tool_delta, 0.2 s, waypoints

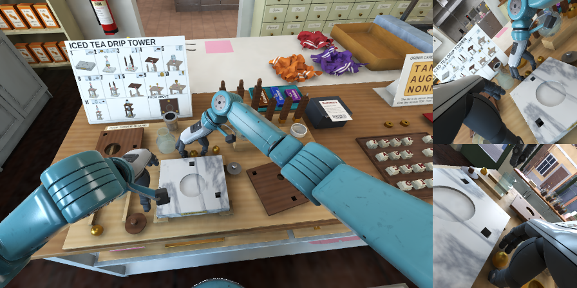R -77 534 393, -3 100 0, -99 -3 -10, 43, tips 15 18 124, 24 75 125, 6 76 125. L -159 414 216, 0 100 0, 10 0 -100, 96, tips 15 12 123, 23 -106 124, 6 -106 125. Base. Camera 1319, 0 78 63, 100 0 0

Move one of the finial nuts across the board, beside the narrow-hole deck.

R500500500500500500498t500501500i500498500m500498500 L500500500 B500500500
